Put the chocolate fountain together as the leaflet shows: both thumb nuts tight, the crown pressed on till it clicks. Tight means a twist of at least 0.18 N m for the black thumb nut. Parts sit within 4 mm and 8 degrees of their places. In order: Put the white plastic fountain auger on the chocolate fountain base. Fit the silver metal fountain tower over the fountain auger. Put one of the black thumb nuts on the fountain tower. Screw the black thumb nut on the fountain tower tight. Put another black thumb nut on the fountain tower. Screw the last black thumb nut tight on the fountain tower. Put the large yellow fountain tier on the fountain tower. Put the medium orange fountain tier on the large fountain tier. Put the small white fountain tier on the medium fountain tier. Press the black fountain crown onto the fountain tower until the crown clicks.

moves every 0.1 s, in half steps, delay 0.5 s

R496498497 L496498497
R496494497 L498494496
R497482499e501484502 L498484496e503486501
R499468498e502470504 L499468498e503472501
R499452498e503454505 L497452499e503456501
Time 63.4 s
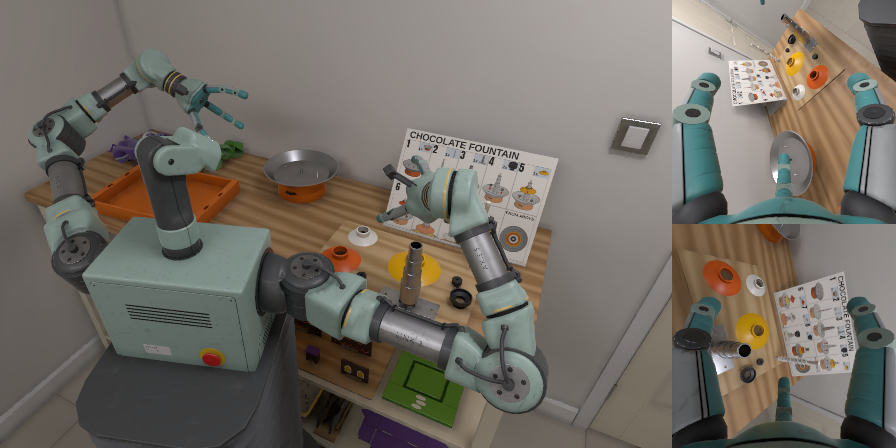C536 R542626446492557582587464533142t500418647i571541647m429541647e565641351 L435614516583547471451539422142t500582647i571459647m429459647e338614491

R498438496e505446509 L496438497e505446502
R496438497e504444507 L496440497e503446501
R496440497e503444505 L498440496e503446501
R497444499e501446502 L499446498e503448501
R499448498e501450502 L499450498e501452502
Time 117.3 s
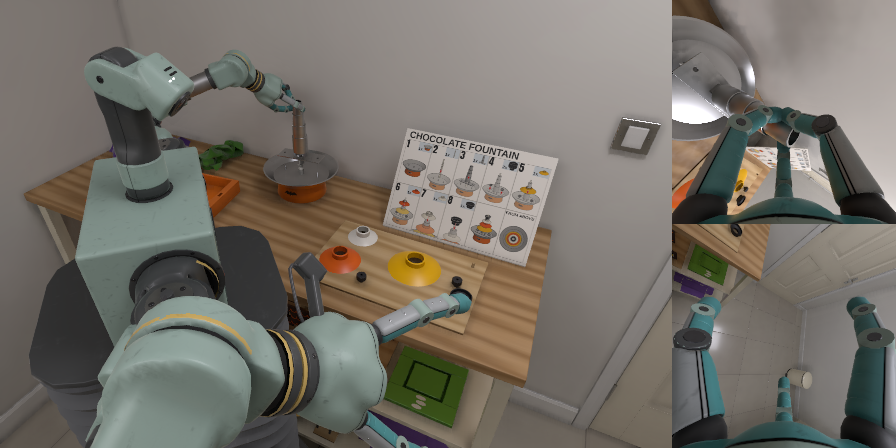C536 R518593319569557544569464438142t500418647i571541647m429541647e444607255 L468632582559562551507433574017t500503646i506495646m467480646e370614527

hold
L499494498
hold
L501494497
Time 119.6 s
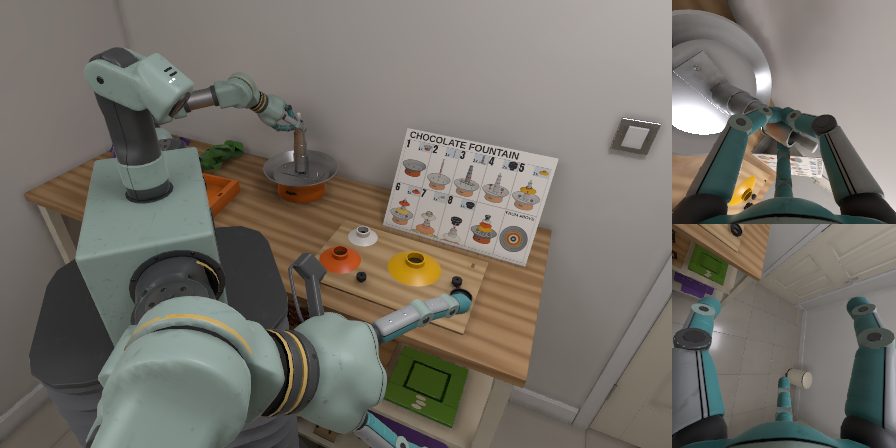C536 R518593319569557544569464438142t500418647i571541647m429541647e444607255 L469644582558564550508434574017t500503646i506495646m467480646e370615527

L497498499
hold
L497500499
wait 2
Lt500486492i483511488m518511494
Lt500495498i494504497m506504499
Lt500501500i501500500m500499500
Lt500502500i502499500m499499500
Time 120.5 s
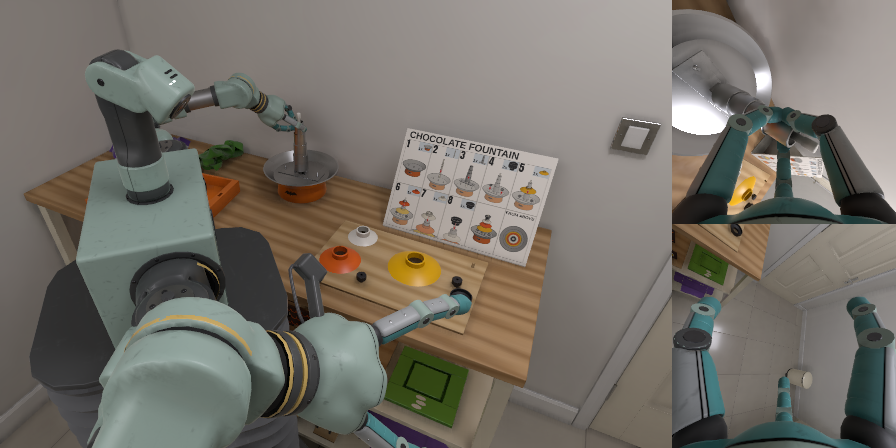C536 R518593319569557544569464438142t500418647i571541647m429541647e444607255 L469644582558564550508434574018t500504646i506495646m466480646e370615527

Lt500503499i502498499m498498500
Lt500504499i503498499m497498500
Lt500517500i515492500m490494500
Lt500526501i522489501m483491500
Lt500529501i527486501m479488500
Lt500527500i523488500m481489500
Lt500518500m490494500
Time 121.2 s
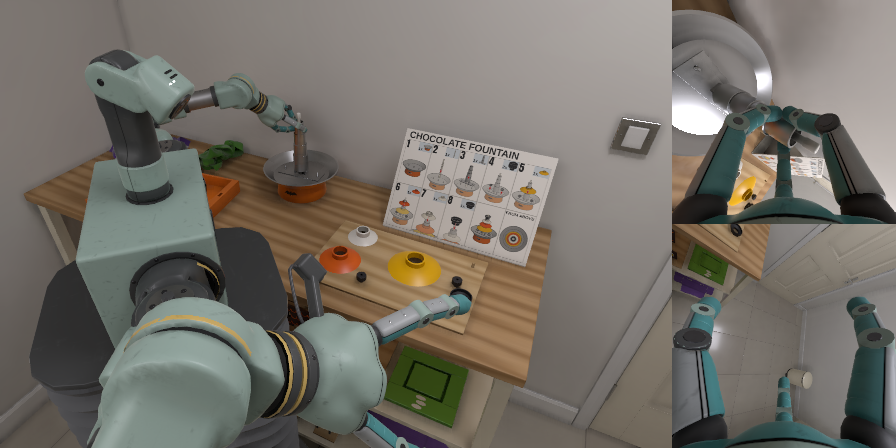C536 R518593319569557544569464438142t500418647i571541647m429541647e444607255 L469645582558564550508434575025t500507646i508493646m463478646e370615527

Lm498499500
Lm504502500
Lm505503499
L495496496i501500500m506504499
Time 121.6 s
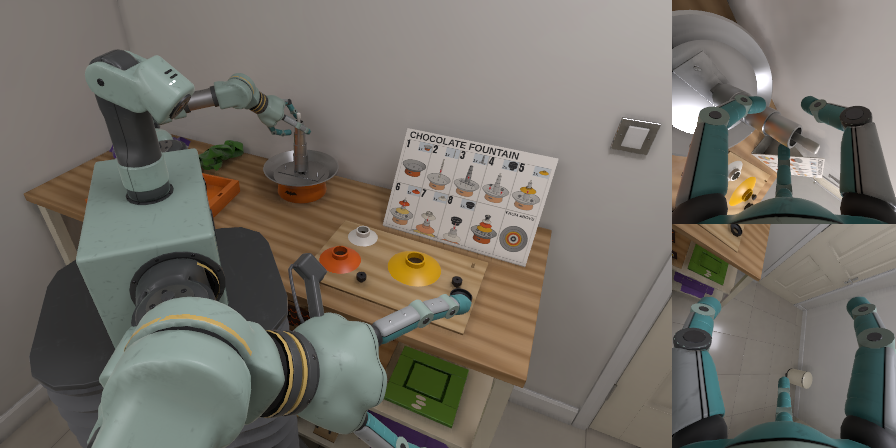C536 R518593319569557544569464438142t500418647i571541647m429541647e444607255 L469645582558564550508434574081t500539647i534479647m442467647e370615527

L477488483m506503500
L458480466m506503500
L439470442499500503500m506503500e445510462
L438466420496498505500m506504500e447508461
